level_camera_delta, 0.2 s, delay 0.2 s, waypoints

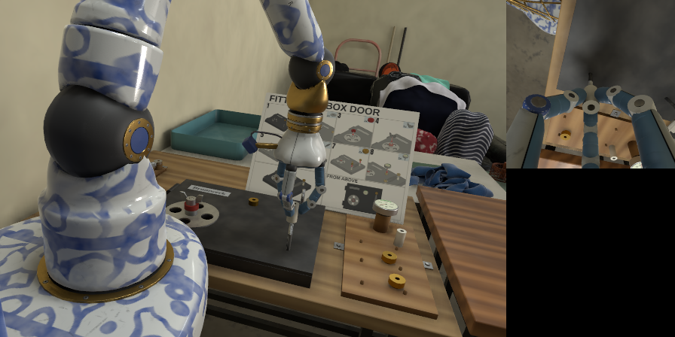R 101 297 603, 1 100 0, 44 -1 90, 14, tips 0 -14 146, 13 7 146, -14 8 146. Camera 414, 3 35 93, 100 -9 0

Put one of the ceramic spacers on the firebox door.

R500507500500500500486t500509496i487493493m512493494
